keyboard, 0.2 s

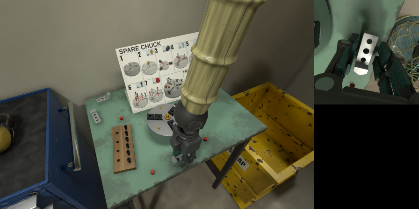R 73 547 276, -1 100 0, 42 0 -91, 38. Camera 582, -3 71 70, 100 4 0

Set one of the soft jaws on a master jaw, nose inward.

> f8
